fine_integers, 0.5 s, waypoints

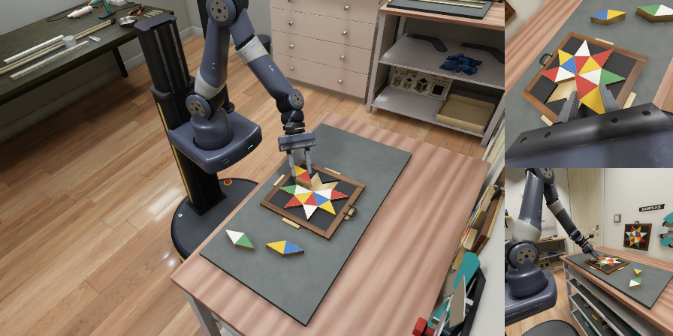R 480 45 73, 57 -39 -72, -57 -82 0, 40. Base. Camera 997 -530 845, -58 43 -69, 67 74 -10
47975,4478,7296,26026,-8187,10420,3982,0,0,0

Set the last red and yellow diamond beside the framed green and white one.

48177,4447,6848,26049,-8087,10561,3173,0,11,0
